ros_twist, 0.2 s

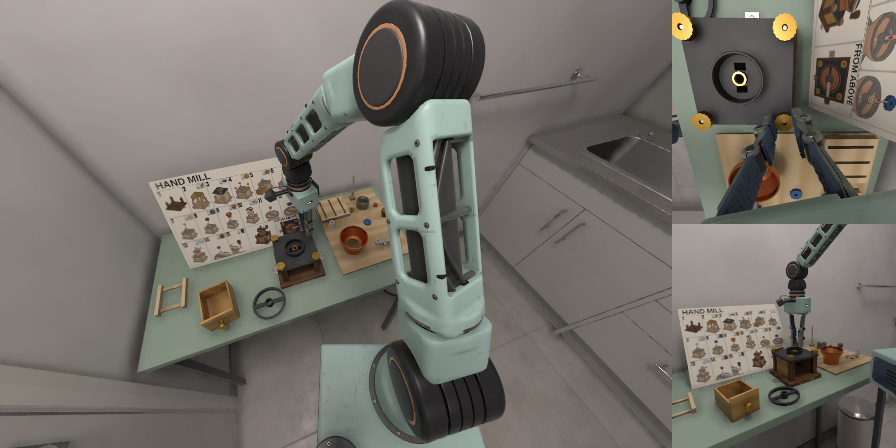R 459 231 118, 0 -1 -100, 82 57 0, 22. Base. Camera -4 135 690, 64 0 -77, 0 -100 0

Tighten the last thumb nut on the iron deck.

twist: {linear: {x: 0.000, y: 0.000, z: 0.000}, angular: {x: 0.00, y: 0.02, z: -2.10}}
gripper: {position: 0.000}
cmd_vel: {linear: {x: 0.000, y: 0.000}, angular: {z: 0.00}}
